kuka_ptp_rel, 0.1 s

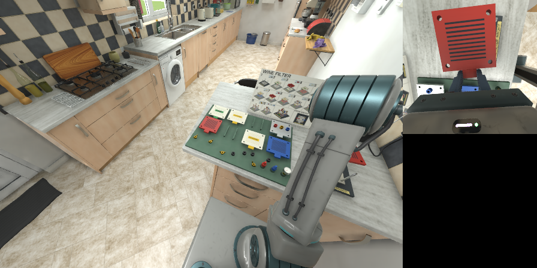R joints -12 32 -41 95 14 55 52, 565 -190 161, 2 -17 -99, -99 -12 0, 31. Torso joints 581. Base. Camera -6 183 669, 59 27 -76, 42 -91 0

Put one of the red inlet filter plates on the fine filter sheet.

PTP_REL {A1 0.51, A2 0.60, A3 -0.42, A4 -0.16, A5 0.40, A6 -0.01, A7 1.14}
GRIP(14.8)
